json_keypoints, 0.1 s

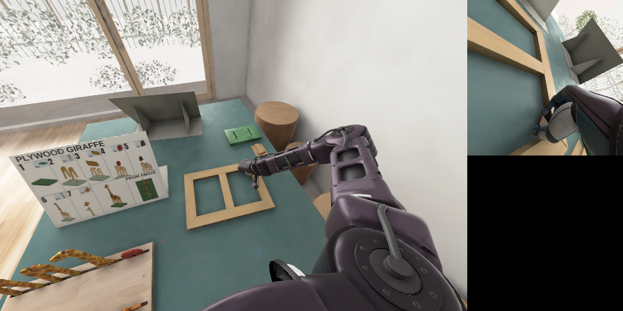R 503 -270 816, 16 -24 -96, 84 55 1, 12, tips 12 22 105, 13 56 105, 5 36 60, -8 35 54, -18 33 48. Base. Head -24 48. Camera 123 -35 1445, 61 -27 -75, -41 -91 0
{"arm": {"points": [483.6, -241.1, 930.8, 490.0, -278.6, 815.8, 516.8, -261.2, 816.1], "thumb": [12.5, 21.8, 104.9], "index": [13.1, 56.3, 105.5], "middle": [5.2, 36.4, 60.4], "ring": [-8.2, 34.5, 53.7], "little": [-18.1, 33.0, 48.3]}, "base": [0.0, 0.0, 0.000], "head": [-0.421, 0.839]}

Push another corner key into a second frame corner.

{"arm": {"points": [479.1, -233.2, 931.7, 482.7, -269.8, 816.5, 509.7, -254.7, 816.7], "thumb": [12.5, 22.1, 104.9], "index": [13.0, 55.9, 105.4], "middle": [5.2, 36.4, 61.9], "ring": [-8.2, 34.5, 55.2], "little": [-18.1, 33.0, 49.2]}, "base": [0.0, -0.1, 0.000], "head": [-0.418, 0.839]}
